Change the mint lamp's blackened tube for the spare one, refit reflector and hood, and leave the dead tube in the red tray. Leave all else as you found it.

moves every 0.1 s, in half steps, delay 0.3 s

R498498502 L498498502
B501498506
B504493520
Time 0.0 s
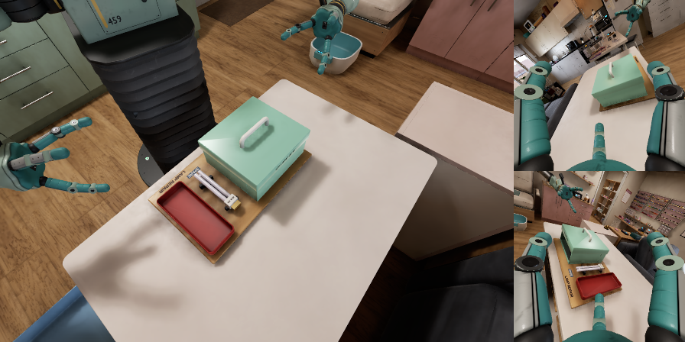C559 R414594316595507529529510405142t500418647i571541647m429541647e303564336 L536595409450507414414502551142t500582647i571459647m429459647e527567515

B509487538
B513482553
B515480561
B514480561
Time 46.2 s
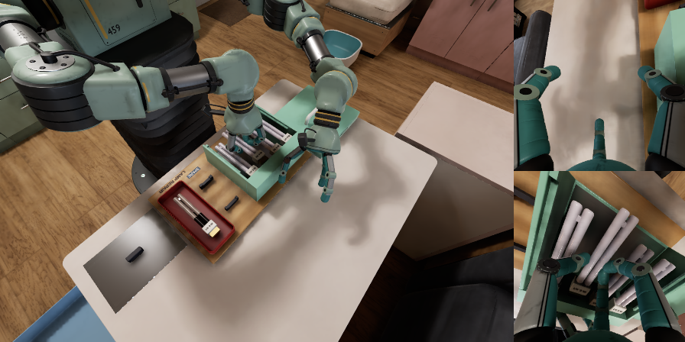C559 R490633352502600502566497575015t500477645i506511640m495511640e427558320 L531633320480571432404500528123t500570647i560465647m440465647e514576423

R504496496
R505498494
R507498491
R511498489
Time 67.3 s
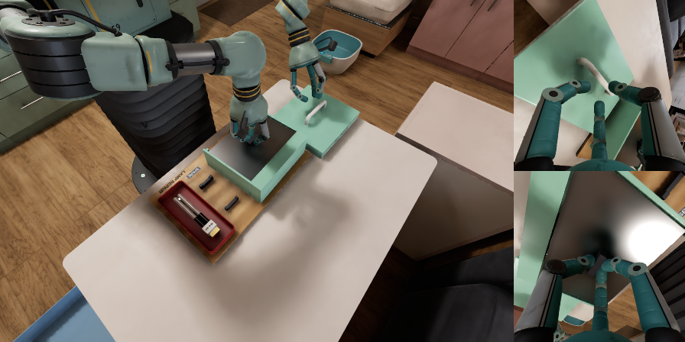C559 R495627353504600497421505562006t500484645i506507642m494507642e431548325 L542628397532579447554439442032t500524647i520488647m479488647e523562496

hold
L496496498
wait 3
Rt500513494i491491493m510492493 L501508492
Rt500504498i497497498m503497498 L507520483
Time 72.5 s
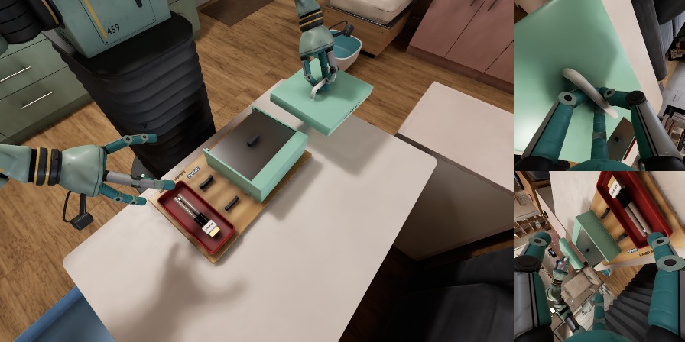C559 R444605312572564528434549556142t500418646i571541646m429541646e332562301 L546613388532579448553440441000t500506644i505498645m495498645e525552488

L412492427504496502500
L403492418506494501500e508480383
L398492414e499478370
L398490414504496500500e491476364
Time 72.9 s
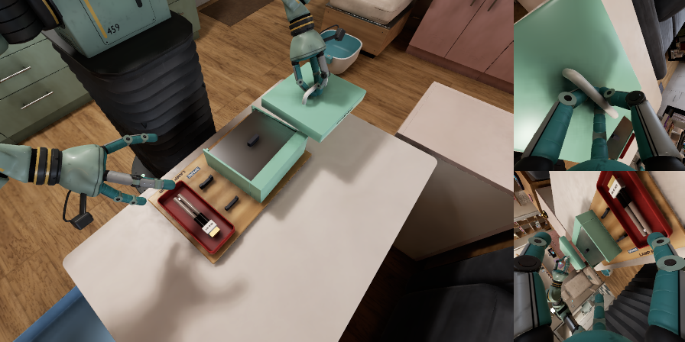C559 R444605312571564528434549556142t500418646i571541646m429541646e332562301 L536612380533580449554440441000t500506644i505498645m495498645e526551478

L399492416504496500500e483480365
L401490416504494500500e474482364
L405492420504494500500e467486368
L411492425e462488381
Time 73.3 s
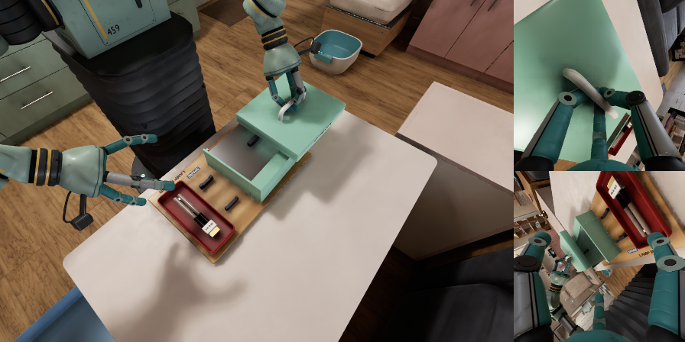C559 R444605312572564528434549556142t500418646i571541646m429541646e331562301 L518612364534581453556442441000t500506644i505498645m495498645e525547455

L429494442502498500500
L448498458502498502500
L472506480
L485512493
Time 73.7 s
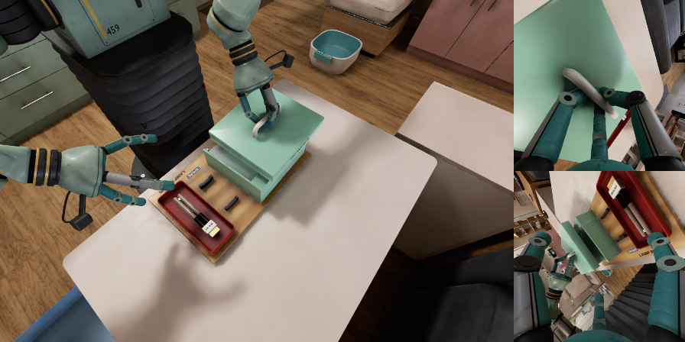C559 R444605312572564528434549556142t500418646i571541646m429541646e331562301 L502611350535582455558443441000t500506644i504498645m495498645e519544434

L496510500
hold
hold
hold
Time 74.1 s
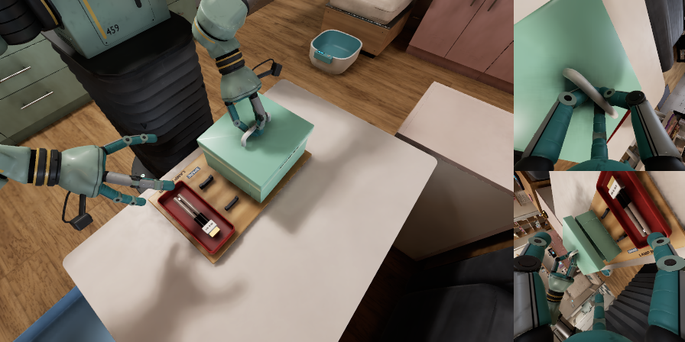C559 R444605312572564528434549556142t500418646i571541646m429541646e332562301 L498613347535583457559445441000t500506644i504497645m495498645e517546429

hold
hold
hold
hold
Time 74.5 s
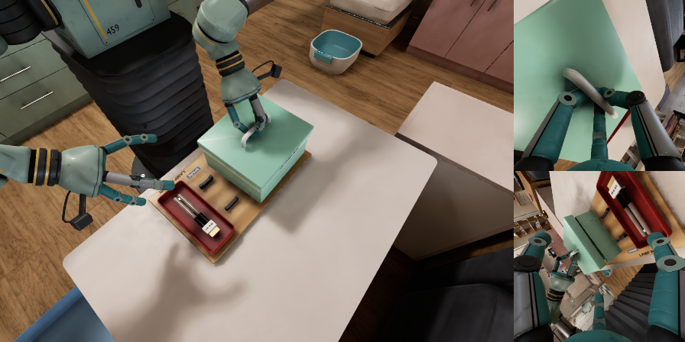C559 R444605312572564528434549556142t500418646i571541646m429541646e331562301 L498613347535583456559444441000t500506644i504498645m495498645e517546429

hold
L500496504
hold
hold
hold
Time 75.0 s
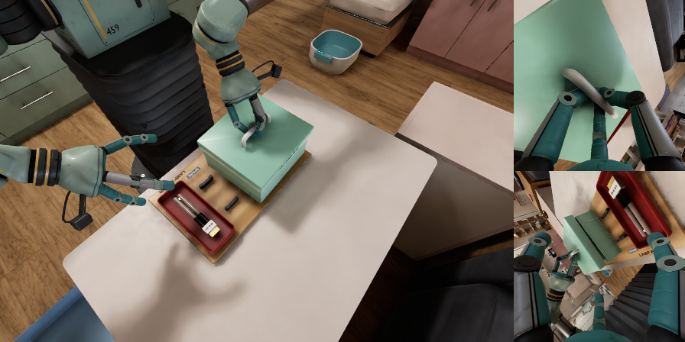C559 R444605312572564528434549556142t500418646i571541646m429541646e331562301 L499613347535583456559445441000t500506644i504498645m495498645e517546429

L498502504
L498508504
L499514506
L497514506500500498500
L495510506
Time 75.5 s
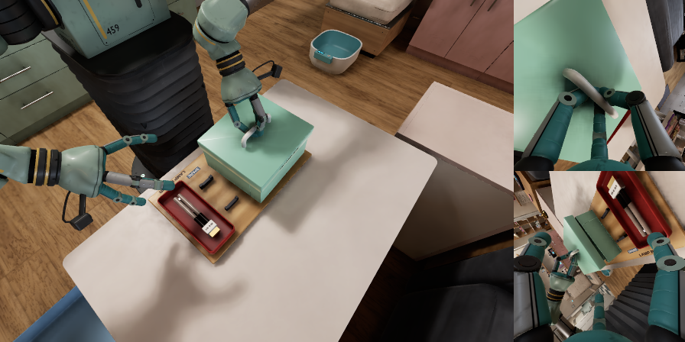C559 R444605312572564528434549556142t500418646i571541646m429541646e331562301 L499614347535583456559444441000t500506644i504498645m495498645e517546429

L493504507
L493502509498500496500
L495504508496500494500
L499504510494500495500
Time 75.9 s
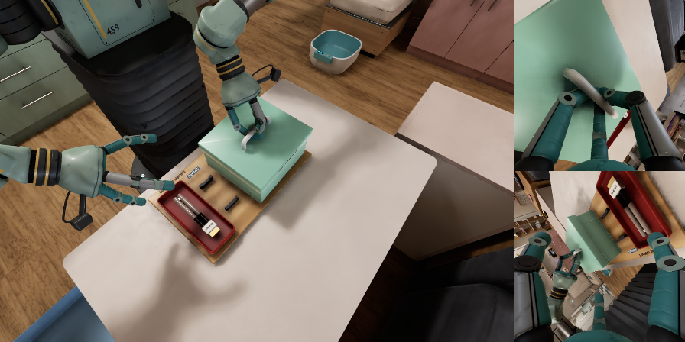C559 R444605312572564528434549556142t500418646i571541646m429541646e331562301 L498616348535583456558444441000t500506644i504498645m495498645e517548428

L503502510
L505500512496498500500
L505502510496500502500
L502504506494500504500
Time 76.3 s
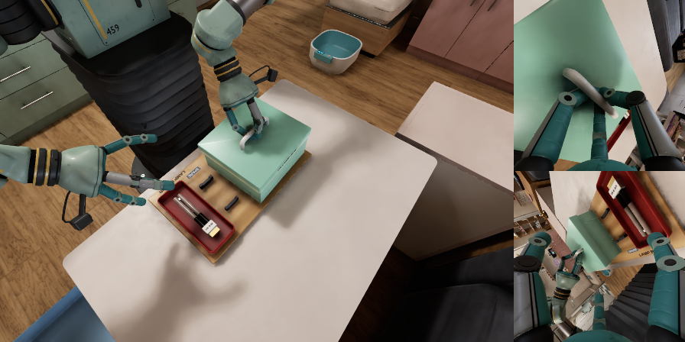C559 R444605312572564528434549556142t500418646i571541646m429541646e331562301 L498618349538581454557441443000t500506644i504498645m495498645e517549429

L502504504
L500502502496500502500
L500498502
hold
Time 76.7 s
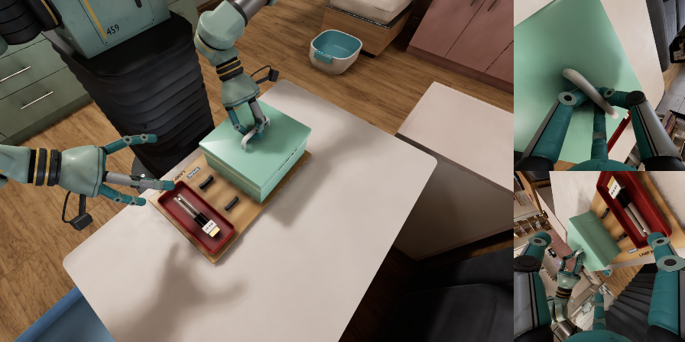C559 R444605312572564528434549556142t500418646i571541646m429541646e331562301 L498619350537580452558440444000t500506644i504497645m495498645e519551431

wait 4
Lt500470475i463521457m537521457
Lt500483488i476513479m524513479
L498494504t500508500i505497498m496497498
L497492506t500519503i517490502m483490502
L497490506i519489502
L495490508i515491503m485492503
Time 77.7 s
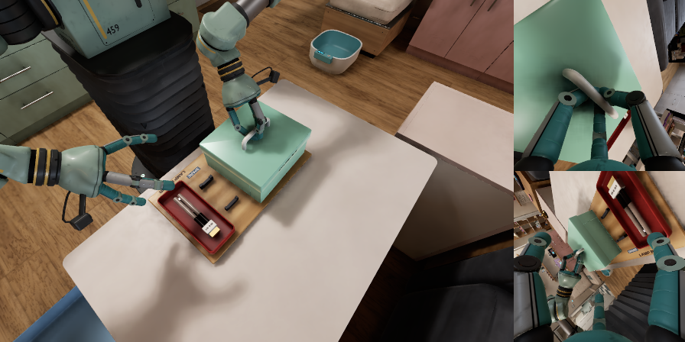C559 R444605312572564528434549556142t500418646i571541646m429541646e331562301 L498619350536580452558440445000t500506644i505497645m495497645e519551431

L495492508m494496501
L495494508m498499500
L497494508i503497501
L495492508
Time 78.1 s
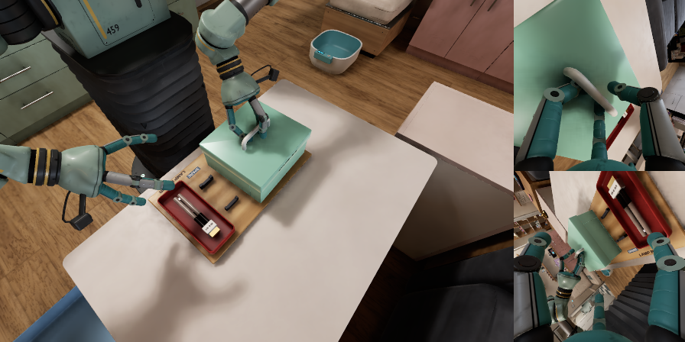C559 R444605312572564528434549556142t500418646i571541646m429541646e331562301 L498618350536580451558440445032t500524647i520489646m479488647e519550432

L493486513i502498501
L487476517i500499501
L484462525i499501500
L483448534t500504500i502499500m496498500
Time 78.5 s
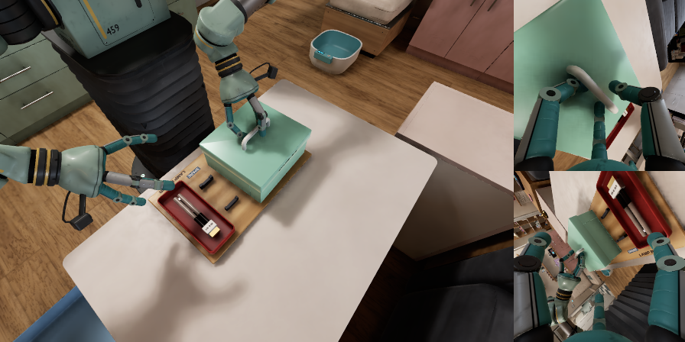C559 R444605312572564528434549556142t500418646i571541646m429541646e332562301 L497617351536580452558440445035t500525647i523487647m478488647e519549432

L498442544t500513500i509495500m489494500e503456534
L518442553t500520500i517491500m482490500
L547444562t500525500i522488500m478487500
L570444568t500527500i524486500m476486500
